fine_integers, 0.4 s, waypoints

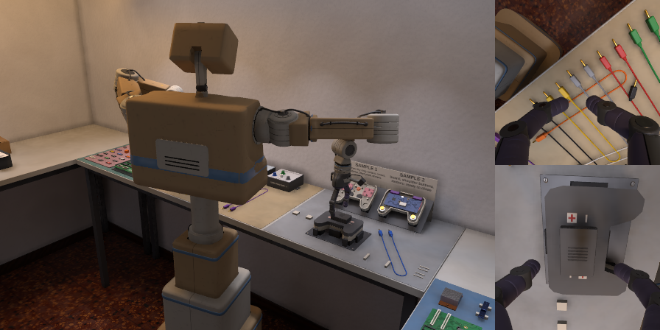R 254 -422 98, 1 0 -100, -97 24 -1, 81, tips 0 -50 146, 0 48 147. L 316 315 142, 0 0 -100, 75 66 0, 18, tips 0 18 146, 0 -17 146. Base. Camera -1163 -710 793, 85 39 -35, 42 -91 0
25444,-42227,9788,-19342,24681,-63,8134,0,-4959,14623,0,4835,14679,31573,31520,14159,13007,28576,37,1833,0,1758,14616,0,-1736,14626,0,0,0

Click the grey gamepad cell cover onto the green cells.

27297,-34970,11831,-19398,24684,-50,8495,0,-5073,14614,0,5018,14661,31667,31578,14125,13007,28569,10,1821,0,1745,14610,0,-1682,14623,-1,8,2
